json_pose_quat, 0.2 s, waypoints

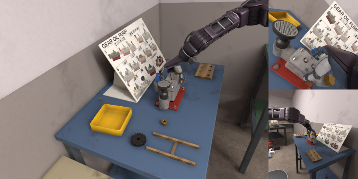R 555 -241 92, 1 2 -100, 98 -17 0, 65, tips 12 0 105, 19 78 106, 5 77 105, -8 34 51, -18 33 46. Base. Camera 493 432 518, 27 -77 -57, -96 -27 -10
{"arm": {"position": [0.555, -0.241, 0.092], "rotation": [0.007, -0.766, -0.643, -0.011], "gripper": 0.065, "thumb": [0.012, 0.000, 0.105], "index": [0.019, 0.078, 0.106], "middle": [0.005, 0.077, 0.105], "ring": [-0.008, 0.034, 0.051], "little": [-0.018, 0.033, 0.046]}, "base": [0.000, 0.000, 0.000]}

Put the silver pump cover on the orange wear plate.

{"arm": {"position": [0.556, -0.240, 0.092], "middle": [0.005, 0.078, 0.105], "ring": [-0.008, 0.034, 0.054], "little": [-0.018, 0.032, 0.049]}}
